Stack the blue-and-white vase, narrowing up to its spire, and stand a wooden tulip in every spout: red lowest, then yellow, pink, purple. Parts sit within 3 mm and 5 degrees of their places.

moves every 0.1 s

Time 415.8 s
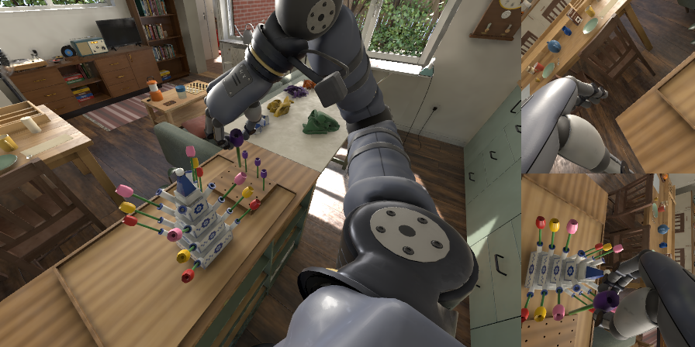C543 R489552331496590543409514462019t515530624i524564625m506564625r490543556l478542551e560554354 L363562261500600500572500431096t515512623i521394624m504394625r487393622l472396602e378558176 E454543

R473492455505496500500e457462507
R468501459505497500500e452467504
R464510464505497500500e448477502
R462519469504496500500
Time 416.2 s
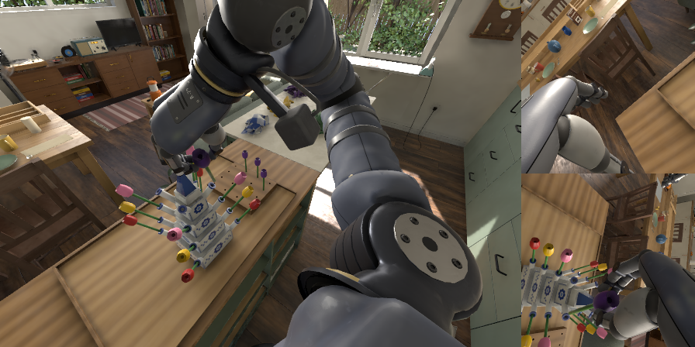C543 R475551311494586551411518459019t515530624i524564625m506564625r490543556l478542551e539540356 L363562261500600500572500431096t515512623i521394624m504394625r487393622l472396602e378558176 E454543

R462525475504496501500
R465530482504497501500
R469533489503498501500
R477529497502498501500
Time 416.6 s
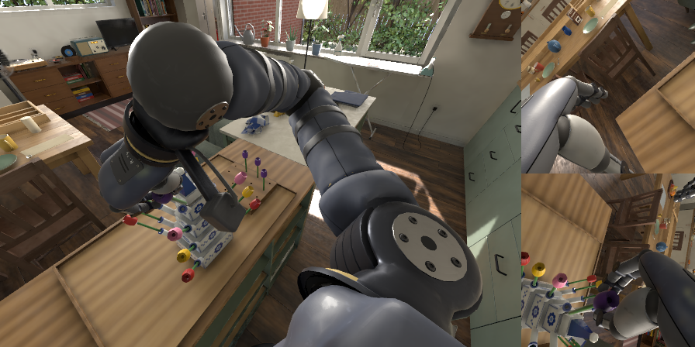C543 R460563303492583556413521456019t515530624i524564625m506564625r490543556l478542551e520541354 L363562261500600500572500431096t515512623i521394624m504394625r487393622l472396602e378558176 E454543

R486522503502498500500
R494512504501499500500
hold
hold
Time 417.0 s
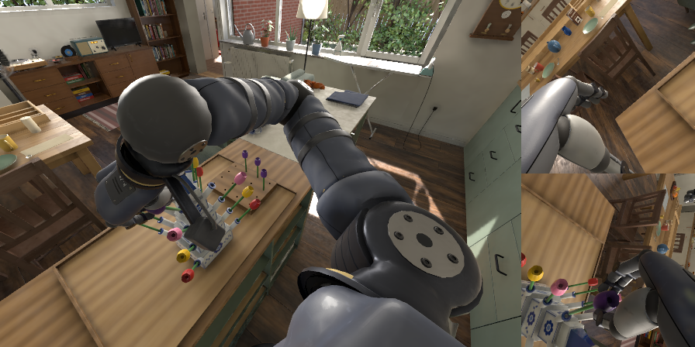C543 R456569304491582557413522455019t515530624i524564625m506564625r490543556l478542551e518545354 L363562261500600500572500431096t515512623i521394624m504394625r487393622l472396602e378558176 E454543

hold
R500503503
R499507506501501499500
R499510507
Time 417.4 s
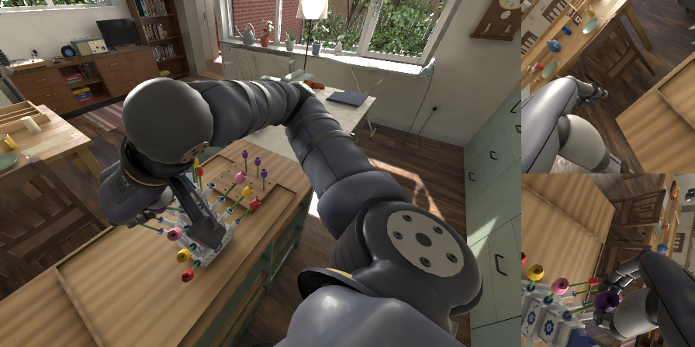C543 R456570305492582557413522456019t515530624i524564625m506564625r490543556l478542551e519547355 L363562261500600500572500431096t515512623i521394624m504394625r487393622l472396602e378558176 E454543

R499510508
R499513509
R499516511t500515495i499491497
R499515510
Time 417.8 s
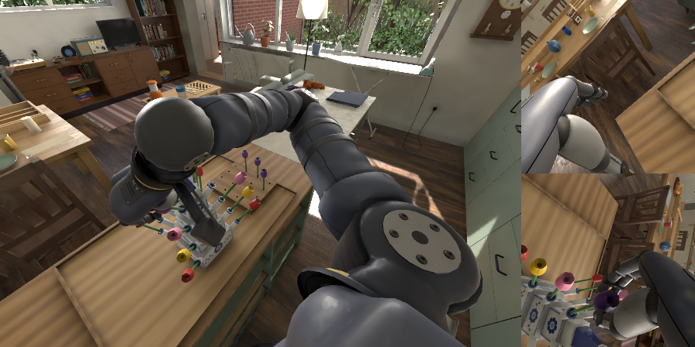C543 R455576309492581558413523456019t515530624i524564625m506564625r490543556l478542551e522551356 L363562261500600500572500431096t515512623i521394624m504394625r487393622l472396602e378558176 E454543

R500511508
R500506504
hold
hold
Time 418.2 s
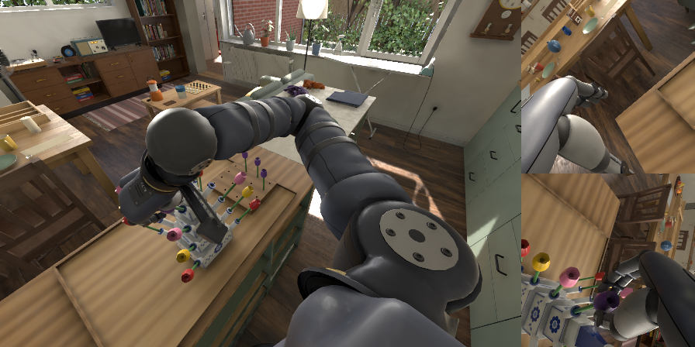C543 R455579311492581558413523456019t514529624i524563625m506564625r490543556l478542551e525554356 L363562261500600500572500431096t515512623i521394624m504394625r487393622l472396602e378558176 E454543

hold
hold
Rt501509498i499496499m500495498
R500499500t500501500i500499500m500499500
R500499499t500499500i500501500m500501500
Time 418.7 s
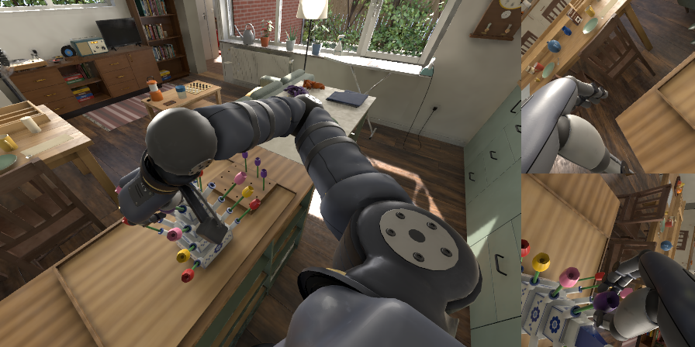C543 R455579311492581558413523456020t515529624i524564625m506564625r490543556l478542551e525554356 L363562261500600500572500431096t515512623i521394624m504394625r487393622l472396602e378558176 E454543

Rt500498500i500503500m500503500
Rt500497500i500504500m500504500
Rt500493500i500508500m500508500r500499502l500499501
R500498499t500490500i500511500m500511500r500499504l500498504
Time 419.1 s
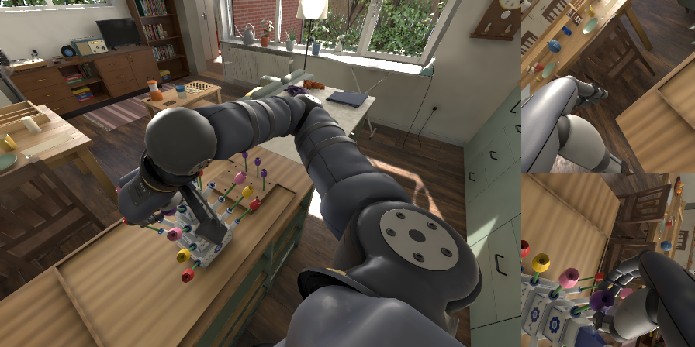C543 R455579311492581558413523456029t514525624i524568625m506569625r490542556l478542551e524553356 L363562261500600500572500431096t515512623i521394624m504394625r487393622l472396602e378558176 E454543

R501492495l501497504
R502484491r500499506l501498505
R500480493499500500500t501498500m500501500l500500503
R497480501r500499505l500500503
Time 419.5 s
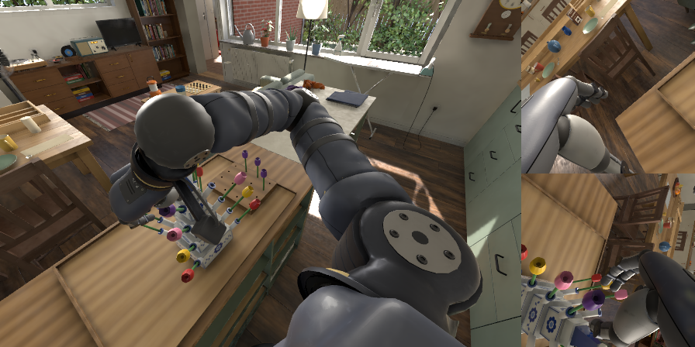C543 R455573308492582557413522456046t514517624i524577625m506578625r490541563l479539556e521550355 L363562261500600500572500431096t515512623i521394624m504394625r487393622l472396602e378558176 E454543

R496481516497500499500r500500502l500500503
R497483530496499499500r500500502
R502490543495499499500i499500500
R508497550494499499500
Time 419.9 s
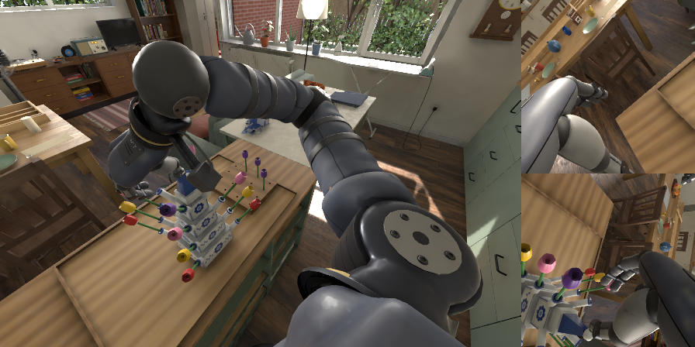C543 R454566319493585553414521454046t515517624i524577625m506577625r490540565l478539559e530550357 L363562261500600500572500431096t515512623i521394624m504394625r487393622l472396602e378558176 E454543

R513505552494499499500
R517511551494498499500
R520516549493498499500
R522519547493499499500e543510492
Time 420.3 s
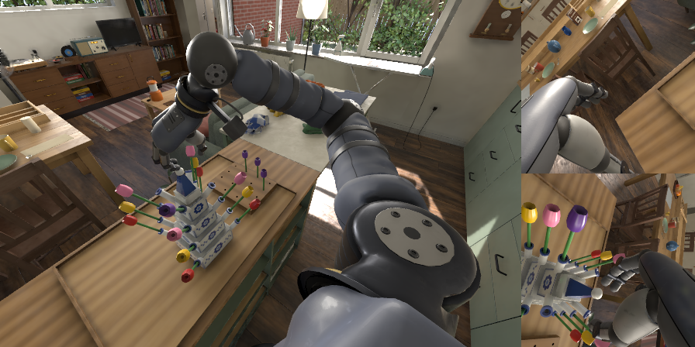C543 R459570338493589545415518450046t515516624i523577625m506577625r490540566l478539559e550557356 L363562261500600500572500431096t515512623i521394624m504394625r487393622l472396602e378558176 E454543

R524522545493499498500e538508491
R525524544493498498500e534506490
R525526542492498498500
R525527540492499499500
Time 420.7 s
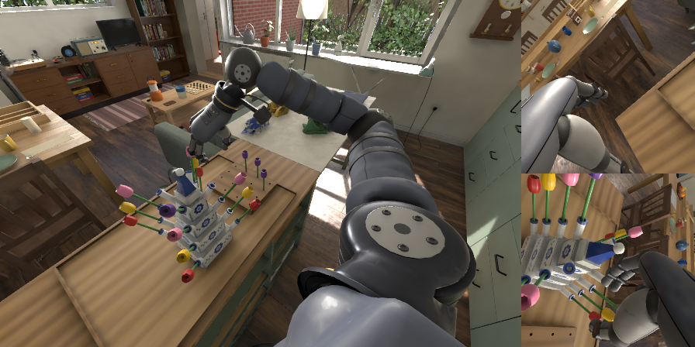C543 R470580358494594534417514447046t515516624i523577625m506577625r490540566l478539559e565560352 L363562261500600500572500431096t515512623i521394624m504394625r487393622l472396602e378558176 E454543

R526529539493499499500
R527529538493498498500
R527531537492498498500
R527532535492499498500
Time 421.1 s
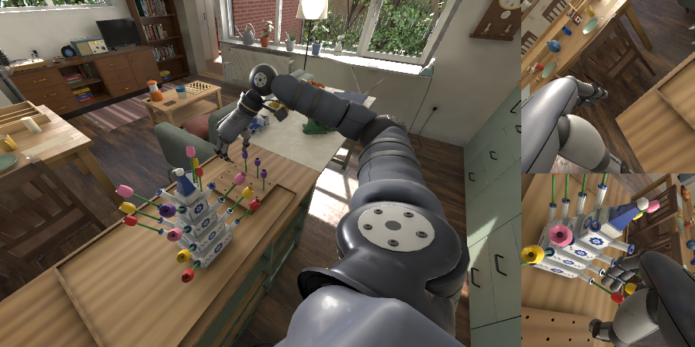C543 R481593374496597523418509443046t515516624i523577625m506577625r490540566l478539559e570563349 L363563261500600500572500431096t515512623i521394624m504394625r487393622l472396602e378558176 E454543

R527534534493499498500
R526535533493498498500
R526536531493498498500
R525538530494499498500
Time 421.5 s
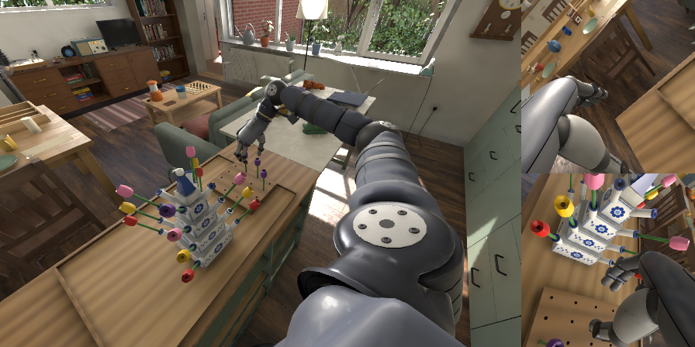C543 R494610390498600509420504440046t515516624i523577625m506577625r490540566l478539559e569567350 L363563261500600500572500431096t515512623i521394624m504394625r487393622l472396602e378558176 E454543

R524540527494499499500
R521540523495499499500e482509506
R514533515496499499500e483508505
R508524509498499499500
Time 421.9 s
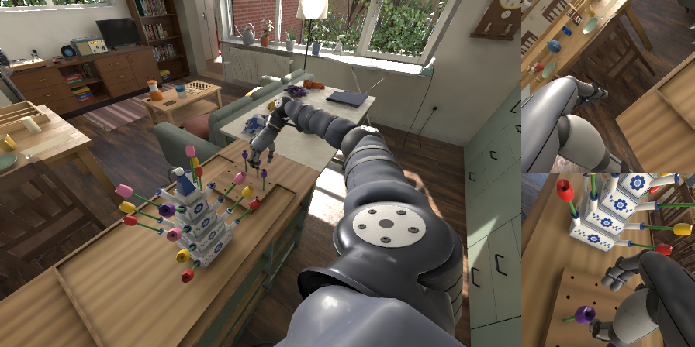C543 R502626399499600501421500439046t515516624i523577625m506577625r490540566l478539559e561571351 L363562261500600500572500431096t515512623i521394624m504394625r487393622l472396602e378558176 E454543

R503514503499500499500
hold
hold
hold
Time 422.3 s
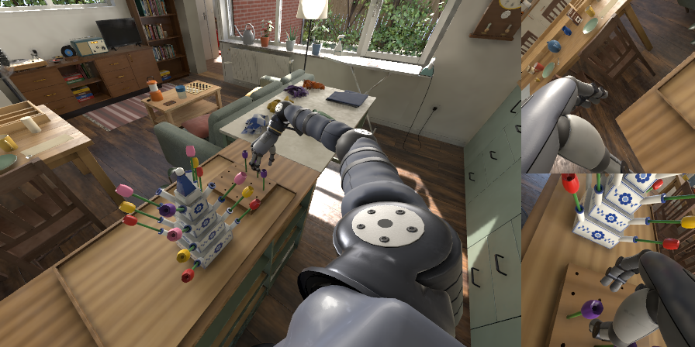C543 R503629400500600500421500439046t515516624i523577625m506577625r490540566l478539559e559572352 L363562261500600500572500431096t515512623i521394624m504394625r487393622l472396602e378558176 E454543

R500511502t500504500i500496500m500496500
R500521503t500505500m500495500
R500525502i500496500m500495500
R501521501t500504500i500496500m500495500
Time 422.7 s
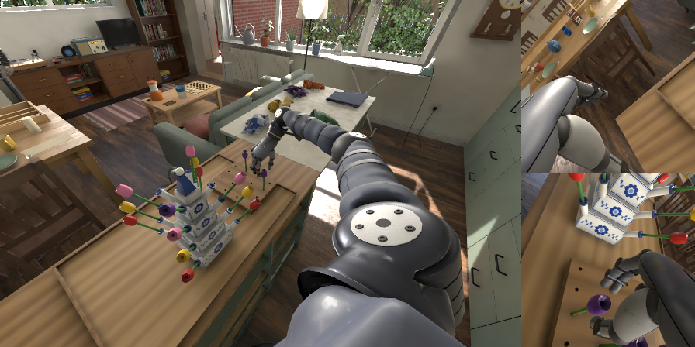C543 R503635401500600500421500439039t515520624i523574625m506573625r490540566l478539559e557575352 L363562261500600500572500431096t515512623i521394624m504394625r487393622l472396602e378558176 E454543

R500512500501499500500t500504500i500496500m500495500
Rt500504500i500496500m500495500
Rt500504500i500496500m500495500
Rt500504500i500496500m500495500
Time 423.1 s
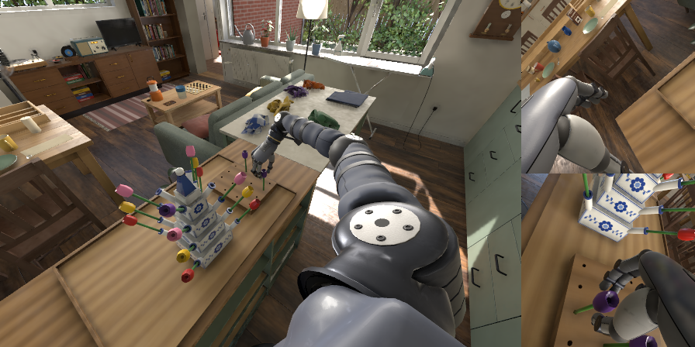C543 R503639401500600501421500438029t515524624i523569625m506568625r490540566l478539559e556577352 L363562261500600500572500431096t515512623i521394624m504394625r487393622l472396602e378558176 E454543

Rt500504500i500496500m500495500
Rt500504500i500496500m500495500
Rt499500500i500496500m500499500
Ri500496500
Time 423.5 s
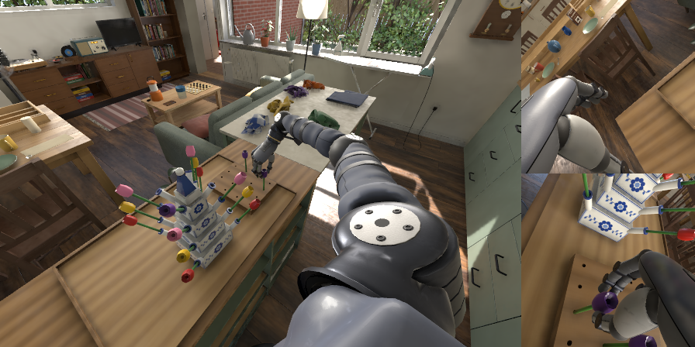C543 R503639401500600501421500438022t515527625i523564625m506563626r490540566l478539559e556577351 L363562261500600500572500431096t515512623i521394624m504394625r487393622l472396602e378558176 E454543

Rt500502499i501500500m500498499
Rt501510498i500499499m500495498
R500498500t502515497i499497499m500493498r500500497l501500497
R500490500t501514497i499495499
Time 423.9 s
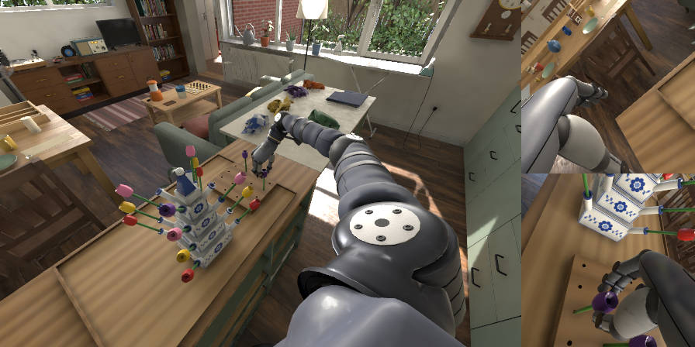C543 R503639401500600501421500438021t515528624i524564625m506563626r490540566l478539559e556576351 L363562261500600500572500431096t515512623i521394624m504394625r487393622l472396602e378558176 E454543

R500479500i499494499m500492497r500500497
R500470499i499493498r500500497l501501498
R498465498500501499500l501501498
R491461496501503497500t500513497r500500497l500500498
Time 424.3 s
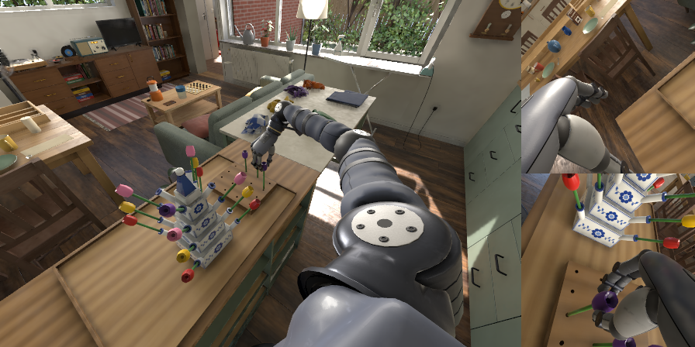C543 R503628401500600501421501439020t516528625i524564625m507563626r490540561l479540555e559572352 L363562261500600500572500431096t515512623i521394624m504394625r487393622l472396602e378558176 E454543

R484458493502504496500t501514496m499492497r500500497l500500498
R477457490502505495500l500500498e501484502
R473456487502506495500r500501497l500501498e497482504
R470457485503507495500e492487505
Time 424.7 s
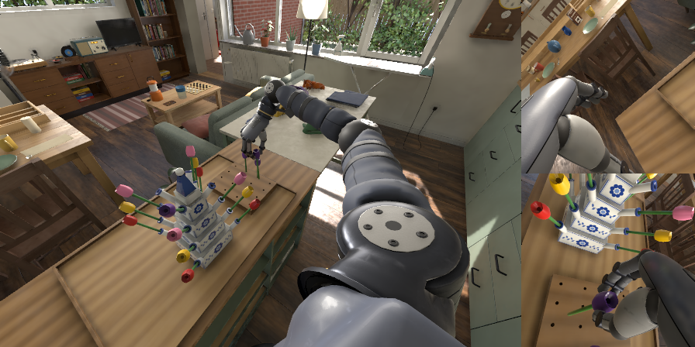C543 R494609397508600504417508445020t516529624i524564625m506563626r490540558l479540553e560566353 L363562261500600500572500431096t515512623i521394624m504394625r487393622l472396602e378558176 E454543

R469458484503507494500e487489505
R467460483503507494500r499501499l500501499e482487506
R466462483503507494500
R465463481503507494500
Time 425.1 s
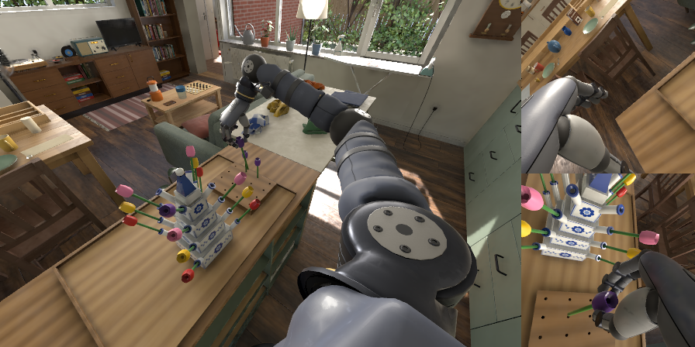C543 R481592390517598508413519455020t516529624i524564625m506563626r490542557l478541551e552561355 L363562261500600500572500431096t515512623i521394624m504394625r487393622l472396602e378558176 E454543

R464464479503508493500t500513496r500502499
R463466478503508493500
R462469477504507494500
R461472476504507494500
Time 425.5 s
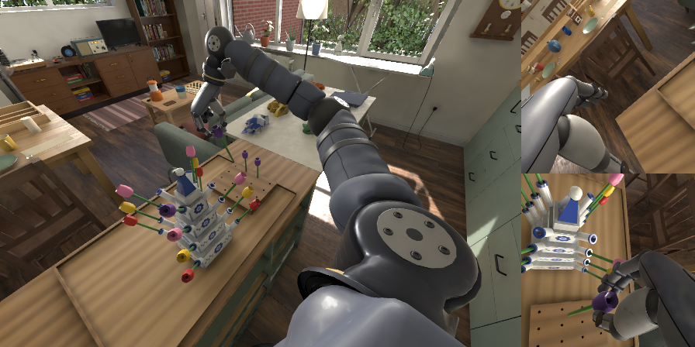C543 R465577381528596510411529466020t516528624i524563625m506563626r490543556l478542551e538554357 L363562261500600500572500431096t515512623i521394624m504394625r487393622l472396602e378558176 E454543

R460474474503508493500
R459476473503508493500e458478494
R459479472503507494500t501514496
R458482470504507494500t501515496i499493498m500492497
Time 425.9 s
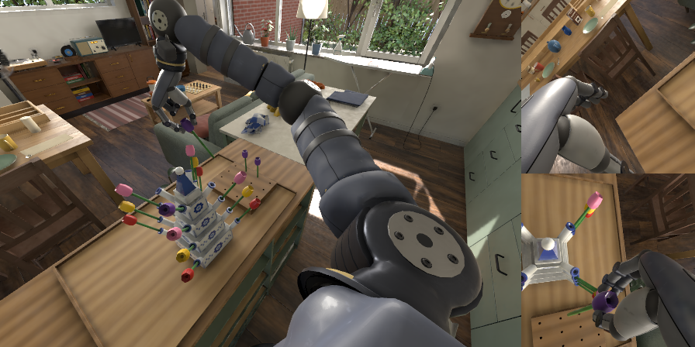C543 R450567371537592511411539476020t516528624i524563625m506563626r490543556l478542551e519545355 L363562261500600500572500431096t515512623i521394624m504394625r487393622l472396602e378558176 E454543

R458486469504507494500
R458490468503507494500
R458494467503506494500
R458500466503506495500
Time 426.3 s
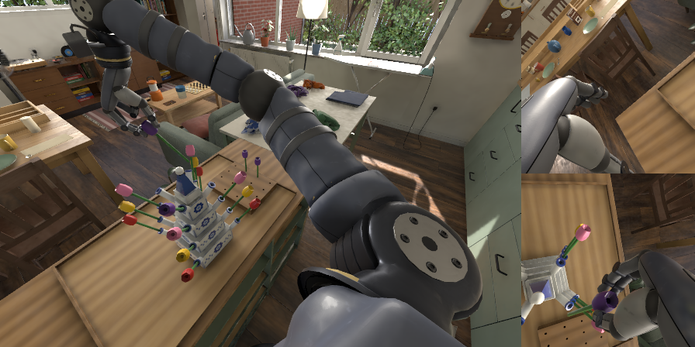C543 R433561357547588511413548488020t516529624i524563625m506563626r490543556l478542551e499538346 L363561261500600500572500431096t515512623i521394624m504394625r487393622l472396602e378558177 E454543

R459504465503506495500e458489472
R462510466503505495500t501516495m500491496e464487471
R467514468503505496500e469492473
R477516475502504498500i499492497
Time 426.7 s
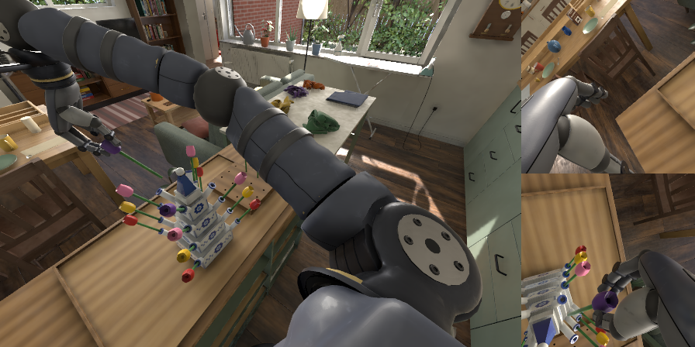C543 R415565341555583510417556498019t516529624i524563625m507563626r490543556l478542551e483535334 L363562261500600500572500431096t515512623i521394624m504394625r487393622l472396602e378558176 E454543

R486514484501502499500t501517495
R494509493500501499500
hold
hold
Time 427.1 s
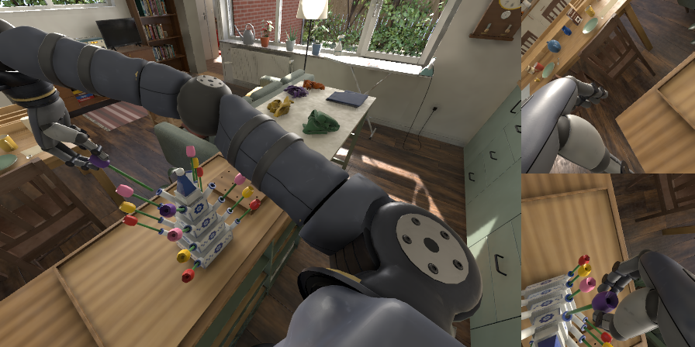C543 R411570336557582510418557501019t516529624i524563625m507562625r490543556l478542551e479536330 L363563261500600500572500431096t515512623i521394624m504394625r487393622l472396602e378558176 E454543

hold
hold
hold
R502503502501499500500
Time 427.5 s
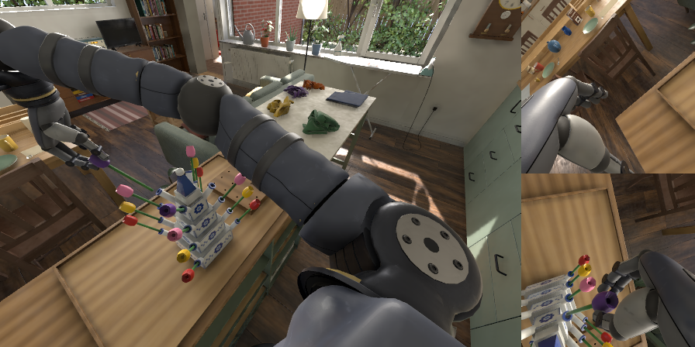C543 R411569336557582510418557501019t516529624i524563625m507562625r490543556l478542551e479536331 L363562261500600500572500431096t515512623i521394624m504394625r487393622l472396602e378558176 E454543

R505506503502499500500
R507508502
R508510502
R510513502
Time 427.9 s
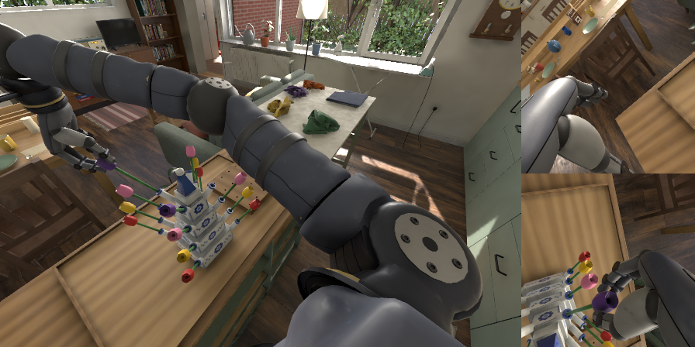C543 R413573337557582512418557501019t516529624i524563625m507562625r490543556l478542551e482539334 L363562261500600500572500431096t515512623i521394624m504394625r487393622l472396602e378558176 E454543

R511515502
R510514501
R508512501
R505506501
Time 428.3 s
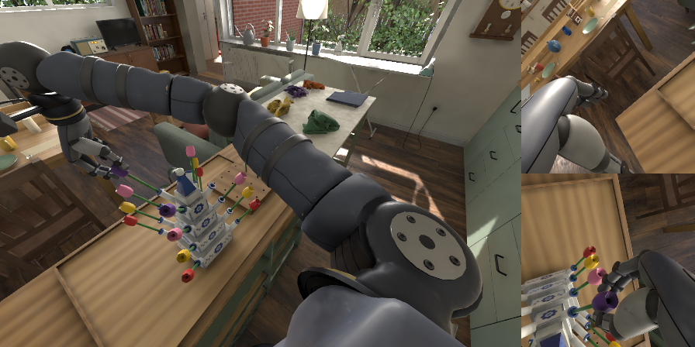C543 R417579338557582512418557501019t516529624i524563625m507562625r490543556l478542551e486543339 L363562261500600500572500431096t515512623i521394624m504394625r487393622l472396602e378558176 E454543

hold
hold
hold
Rt501509498i499496499m499495498
